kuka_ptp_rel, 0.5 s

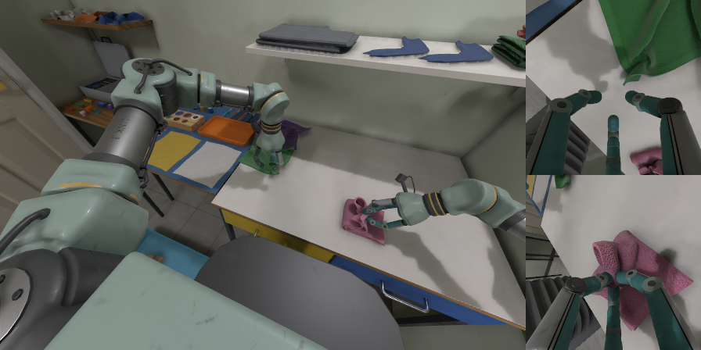R joints 71 54 -85 94 -83 66 -82, 498 -185 803, 0 67 -74, 0 -74 -67, 7, tips 0 -9 147, 10 7 146, -11 7 145. L joints 102 32 -112 91 -106 88 29, 544 181 859, 0 0 -100, 100 -1 0, 40, tips 0 28 147, 24 -14 147, -24 -14 147. Torso joints 286. Base. Head 22 48. Camera 99 29 1319, 62 25 -75, 37 -93 0

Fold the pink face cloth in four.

R: PTP_REL {A1 -1.16, A2 0.70, A3 0.16, A4 -1.87, A5 0.96, A6 0.58, A7 -3.42}
R: GRIP(13.9)
L: GRIP(40.4)
